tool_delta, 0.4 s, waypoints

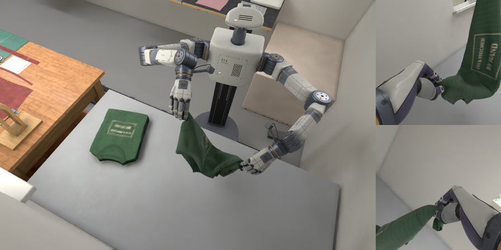R 13 741 519, -5 86 -51, -8 -51 -86, 1, tips 14 36 125, 21 52 126, 3 53 127, -13 48 122, -28 49 109. L 288 963 416, -40 91 9, 71 25 66, 1, tips 17 -34 124, 22 -51 126, 2 -49 127, -12 -47 122, -28 -49 109. Base. Camera 1299, 3 84 54, 100 -4 0

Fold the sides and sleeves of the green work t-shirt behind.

R519525479493500500499t507543476i497475487m502486493r500499500l500500500 L522488532500510505499t504458478i496525487m503514492r500500500l500499500 B500500500
